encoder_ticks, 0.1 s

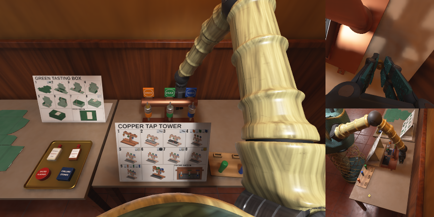R joints 125 23 -1 95 -25 -31 105, 757 -429 791, 0 0 -100, 98 -22 0, 16. Torso joints 622. Base. Camera 126 -33 1475, 66 -29 -69, -40 -92 0
3475,2310,2042,3125,1759,1696,3246,16,622,0,0,2048

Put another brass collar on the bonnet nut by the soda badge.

3534,2317,2044,3141,1753,1640,3218,0,622,0,0,2048
